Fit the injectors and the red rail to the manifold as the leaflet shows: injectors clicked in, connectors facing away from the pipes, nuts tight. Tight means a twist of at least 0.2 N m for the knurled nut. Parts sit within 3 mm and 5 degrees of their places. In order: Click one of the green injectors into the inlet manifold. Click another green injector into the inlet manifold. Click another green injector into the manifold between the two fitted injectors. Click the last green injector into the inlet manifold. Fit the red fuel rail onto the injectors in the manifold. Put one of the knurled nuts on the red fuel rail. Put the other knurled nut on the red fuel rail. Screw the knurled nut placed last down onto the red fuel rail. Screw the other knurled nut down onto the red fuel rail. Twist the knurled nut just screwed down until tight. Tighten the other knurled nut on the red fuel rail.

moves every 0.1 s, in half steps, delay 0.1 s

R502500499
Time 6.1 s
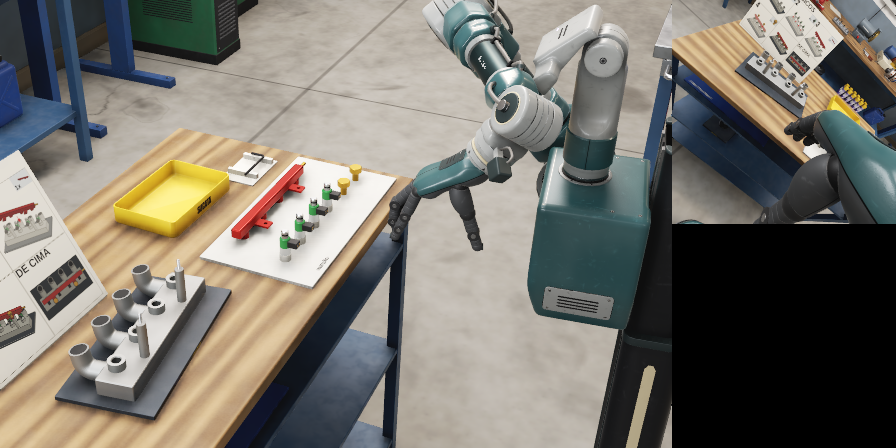C533 R537690536500600501404500528096t515488623i521606624m504606625r487607622l472604602e551635611

Re489510499
Re473524496
Re462536494
hold
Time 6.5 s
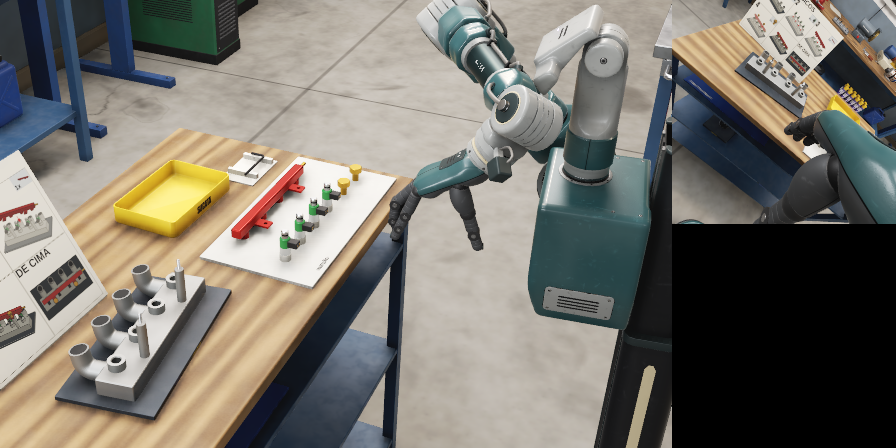C533 R537690536500600500404500528096t515488623i521606624m504606625r487607622l472604602e549637611

hold
hold
hold
hold
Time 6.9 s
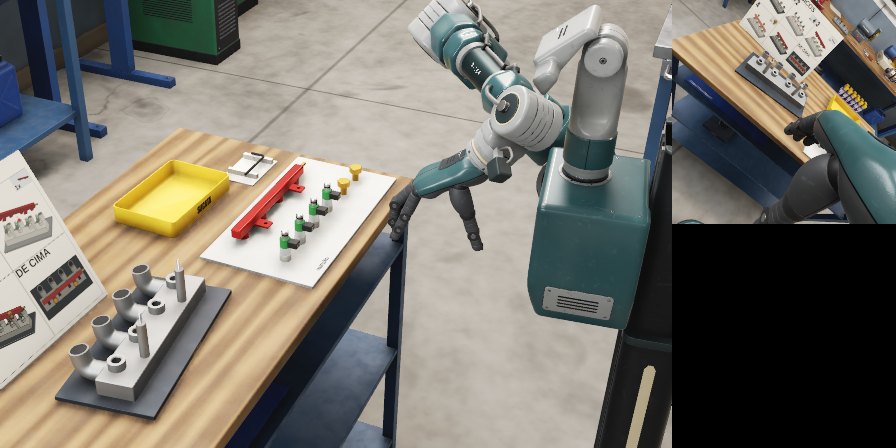C533 R537690536500600501404500528096t515488623i521606624m504606625r487607622l472604602e546640610

hold
B500502500
B501508498
B501518496
B502530493
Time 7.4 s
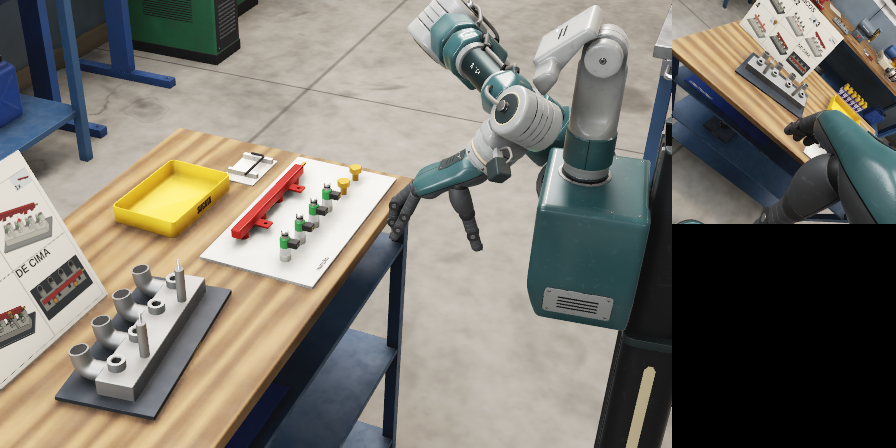C533 R537690536500600500404500528096t515488623i521606624m504606625r487607622l472604602e545640609

B503541491
B504550489
B504557488
B504561487
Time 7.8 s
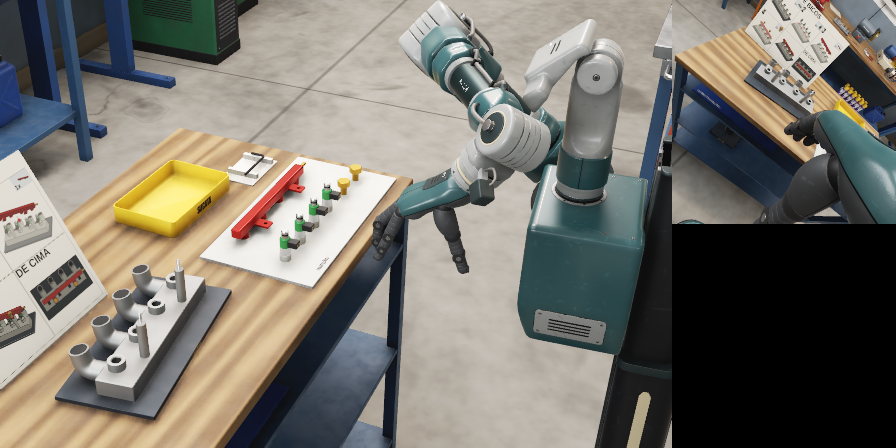C533 R528690518500600500405500531096t515488623i521606624m504606625r487607622l472604602e539640591

B505563486
B505563486
B505561486
B504557488
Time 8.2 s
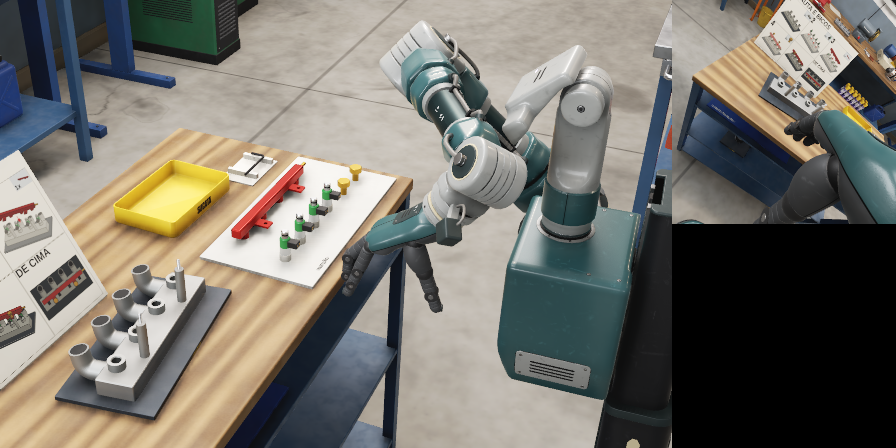C533 R517690497500600501406500535096t515488623i521606624m504606625r487607622l472604602e531640570

B503551489
B503543491
B502533492
B501522495
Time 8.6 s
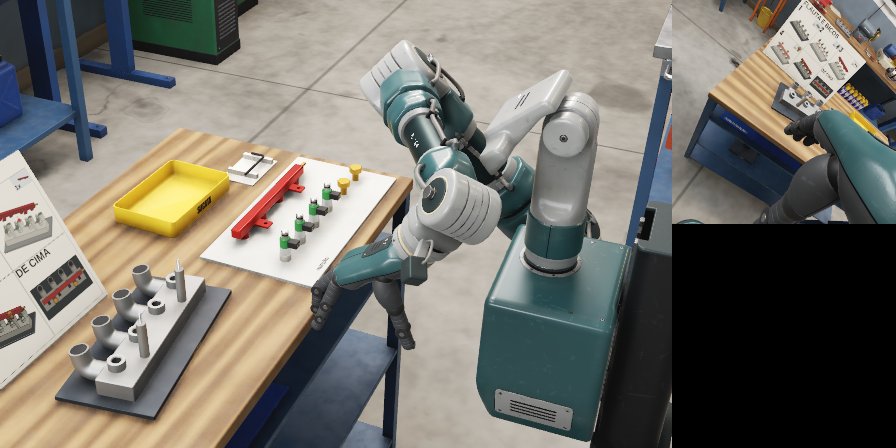C533 R509690483500600501407500537096t515488623i521606624m504606625r487607622l472604602e525640557

B500511497
hold
hold
hold
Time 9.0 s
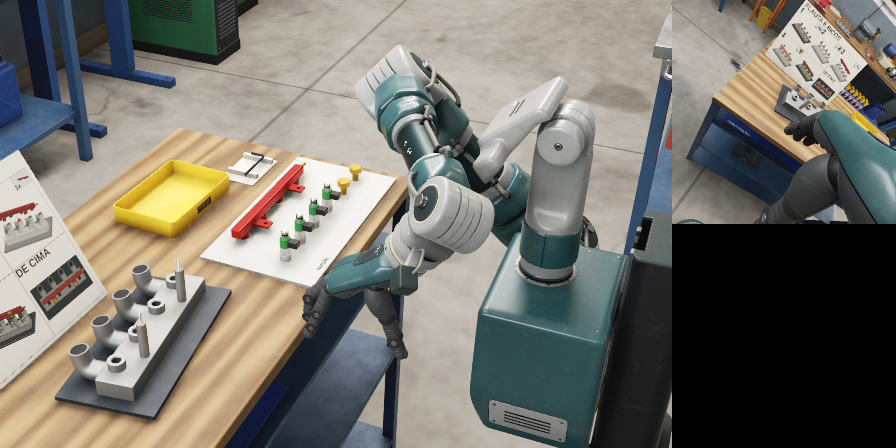C533 R507690480500600501408500538096t515488623i521606624m504606625r487607622l472604602e523640553

hold
hold
R501502497
R502512499e500512500
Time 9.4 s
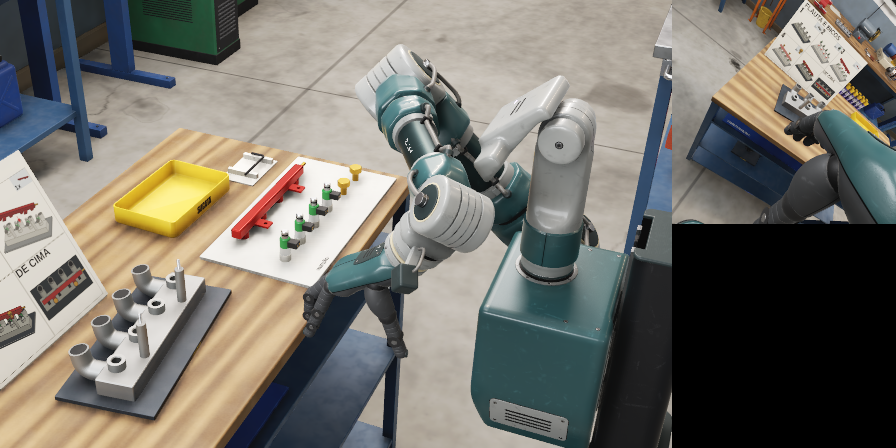C533 R507690480500600501408500538096t515488623i521606624m504606625r487607622l472604602e523640553

R502528499e500530500
R502544499e498544501
R502552499e498548501
R502552499e498548501
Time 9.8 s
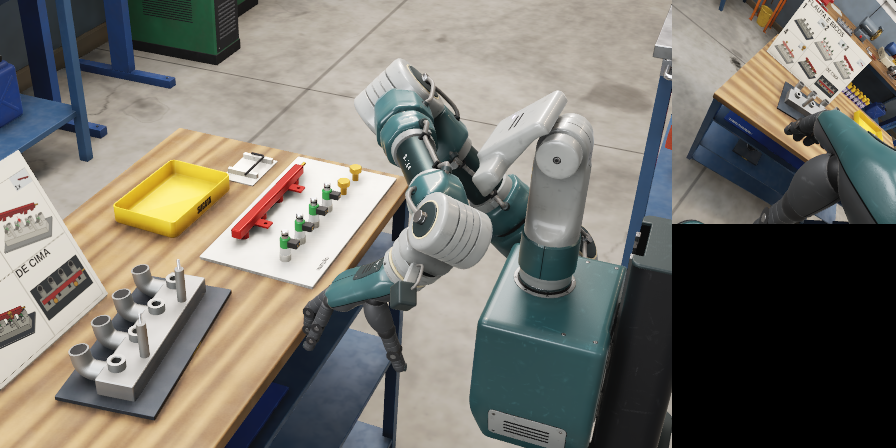C533 R507698480500600500408500538096t515488623i521606624m504606625r487607622l472604602e523648553

R502548499e498546501
R502544499e498544501
R502540499e500542500
R502530499e503540501
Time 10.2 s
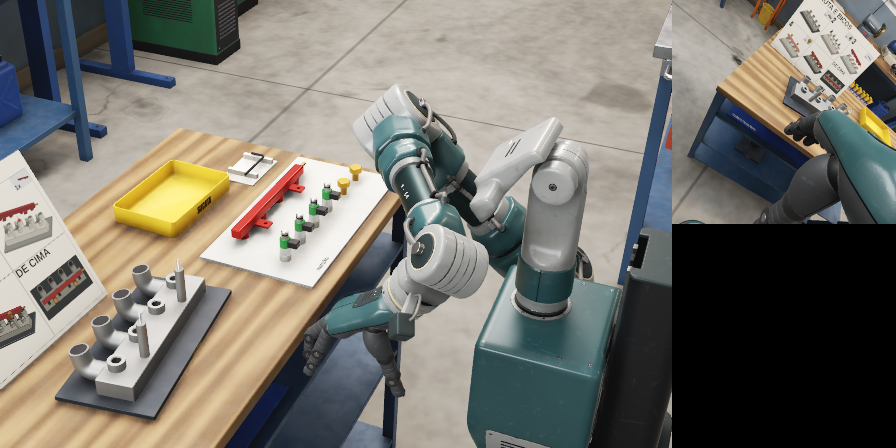C533 R507708480500600501408500538096t515488623i521606624m504606625r487607622l472604602e523657553

Re504524500
R504502498
hold
hold
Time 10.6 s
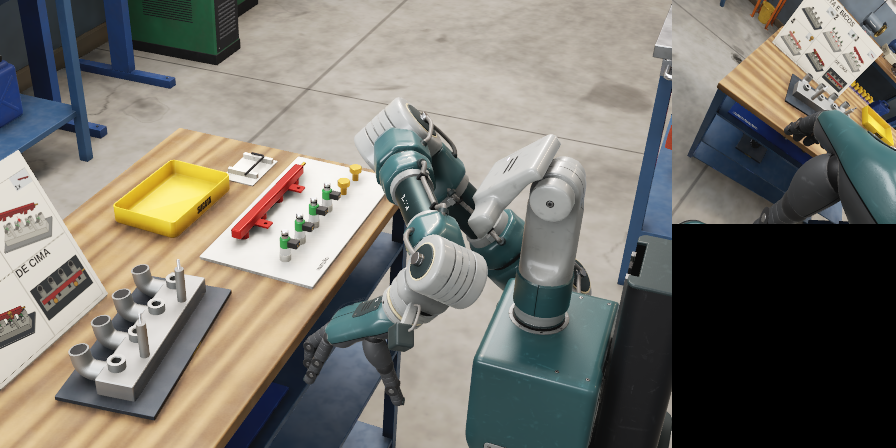C533 R507709480500600500408500538096t515488623i521606624m504606625r487607622l472604602e523660553

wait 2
Rr500499500
Ri501500500m501500500r500480501l501492504
Ri502500500m502500500r501448487l503463506
Ri502500500r502437457l507439486
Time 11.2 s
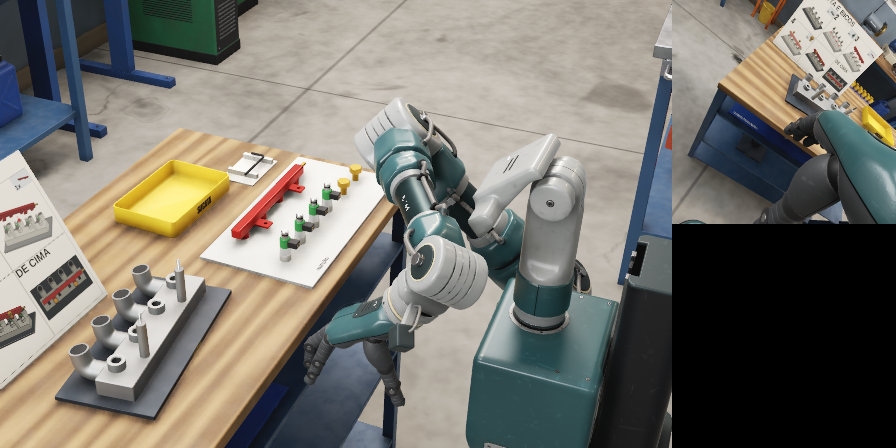C533 R507710480500600500408500538096t515488623i521606624m504606625r487601622l472603603e523660553

Rr502458447l506447460
Rr502486461l505473456
Rr501499487l501496474
Rr500500498l500500491
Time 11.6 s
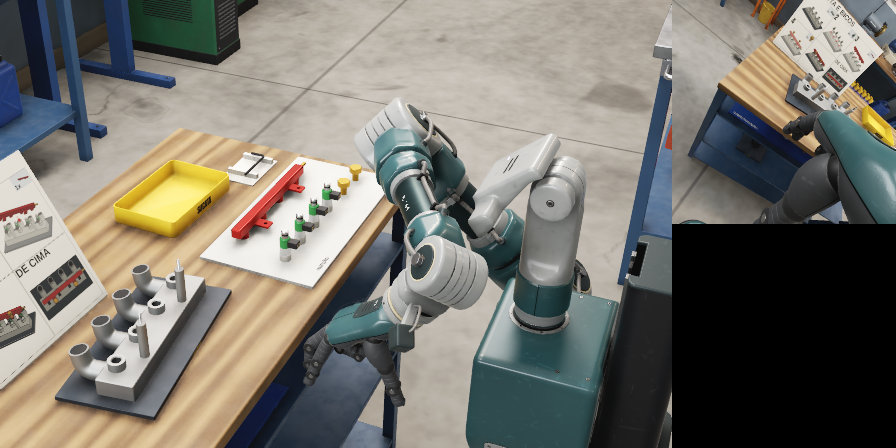C533 R507710480500600501408500538096t515488623i523606624m506606625r490540571l479538572e523660553

R501498502t500502501i501494501m500497500r500500497l500501495
R501488513t500508501i501489501m500492500e517486517
R500478529t500511501i500486501m500488500e536470534
R501486559t500512501i500488500m500488500l500500499
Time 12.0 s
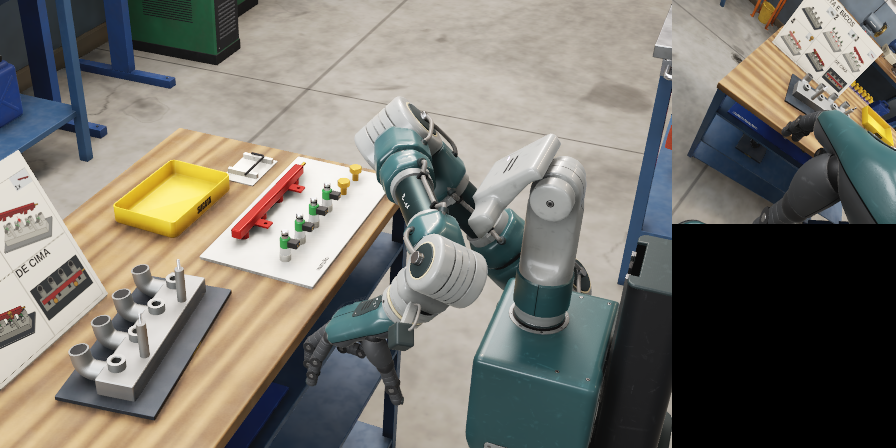C533 R507709481500600501408500538095t515491624i524599625m506603625r490540567l479539561e524659554

R500504589t500512500i500489500m500488500e504520589
R498516594t500511500i500496500m500489500e493536594
R497510559t500505500i500497500m500495500e497524559
R501504517m501500500
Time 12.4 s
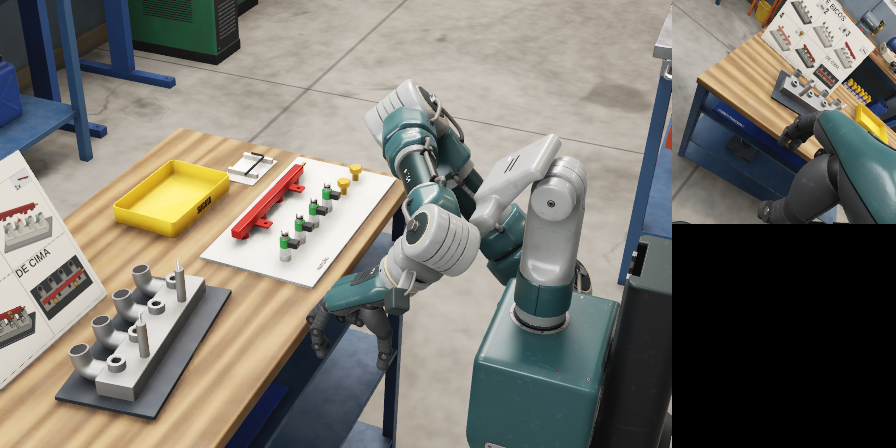C533 R507709496500600500408500538065t515506624i524585626m506587625r490540566l479539560e527660569

Rt500509500i500494500m500497500r500501499l500500499
R502500495t500501500i500499500m500498500r500501500
Rt500506500i500497500m500495500
Rt500497500i500502500m501500500l501500500
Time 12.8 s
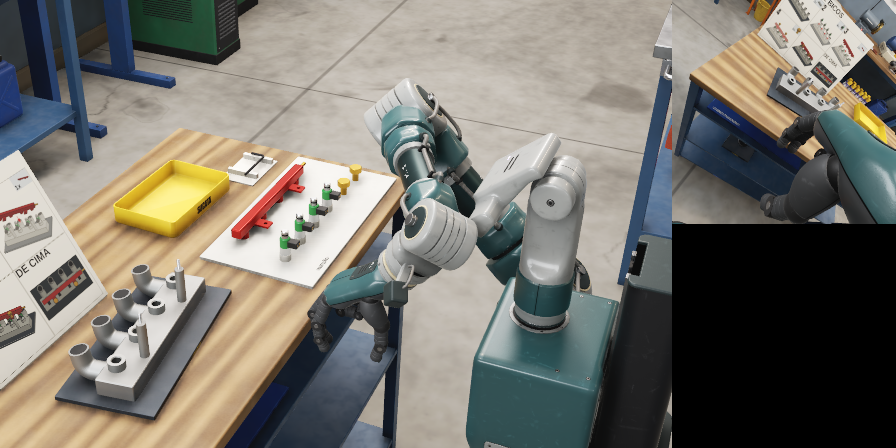C533 R507709499500600500408500538056t515512625i524582626m506584625r490540566l478539559e527661572

Rt500498500m500501500
R503500496
hold
hold
